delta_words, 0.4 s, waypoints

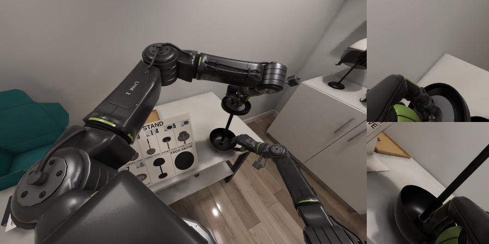R 274 624 397, -23 93 29, -57 -37 74, 0, tips 14 38 125, 23 50 124, 6 52 126, -10 43 56, -22 41 51. L 229 358 449, -1 99 11, 13 11 -99, 4, tips 16 -38 124, 24 -56 125, 7 -57 125, -10 -41 65, -22 -39 58. Base. Head 37 46. Camera 672, 0 73 69, 100 0 0

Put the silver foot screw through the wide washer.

R up 1 tipaway 0 open 1t502512496i498493497m500496498r500500500l500500500 L left 1 up 1 near 1 open 1t500501500i500499500m500499500r500501501l500500500 B500500500
